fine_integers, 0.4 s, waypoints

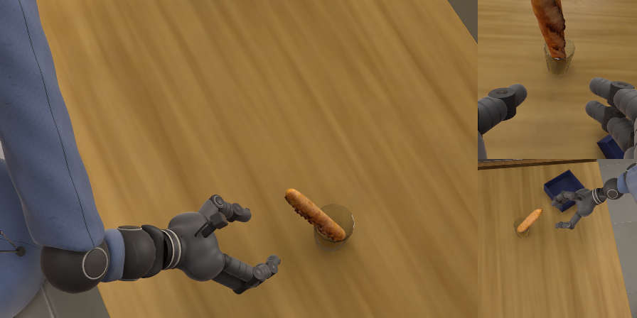R 469 -801 185, 68 -22 -70, -30 -95 1, 71, tips 0 -48 177, 15 46 178, -15 46 178. Camera 224 -1089 1454, 24 30 -92, 76 -65 -2
46907,-80141,18505,27492,-4193,11580,7132,0,-4762,17691,1517,4649,17801,-1517,4591,17819

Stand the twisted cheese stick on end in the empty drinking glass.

done
